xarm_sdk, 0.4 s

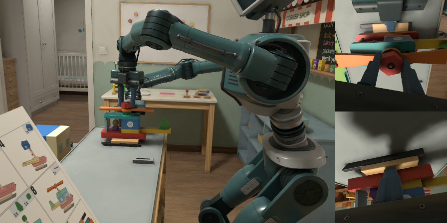R 504 -53 46, -5 66 -75, -100 -9 -2, 0. L 500 -8 159, 1 0 -100, -98 17 -1, 34. Base. Camera 228 1005 391, 11 -96 -24, -99 -13 3
right.set_servo_cartesian([504.4, -53.3, 46.5, -178.4, 41.1, -83.5])
right.set_gripper_position(0)
left.set_servo_cartesian([499.6, -8.4, 159.2, -179.5, 0.2, -99.9])
left.set_gripper_position(265)
base.move(0.0, 0.0, 0.0)

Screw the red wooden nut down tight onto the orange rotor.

right.set_servo_cartesian([504.5, -53.9, 42.5, -178.6, 40.7, -83.7])
right.set_gripper_position(4)
left.set_servo_cartesian([499.7, -8.4, 158.2, -179.9, 0.4, -110.1])
left.set_gripper_position(0)
